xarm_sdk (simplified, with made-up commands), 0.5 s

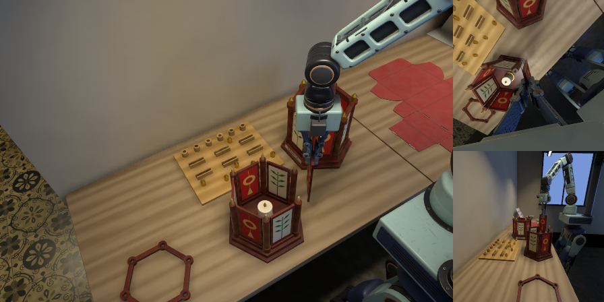R 321 171 291, 0 -1 -100, -57 -82 1, 5. Base. Camera -110 579 984, 61 -25 -75, -48 -87 -10
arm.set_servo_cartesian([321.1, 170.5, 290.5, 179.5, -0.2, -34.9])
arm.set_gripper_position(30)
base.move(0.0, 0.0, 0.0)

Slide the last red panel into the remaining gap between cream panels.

arm.set_servo_cartesian([306.6, 199.2, 212.5, 179.6, 0.0, -29.9])
arm.set_gripper_position(0)
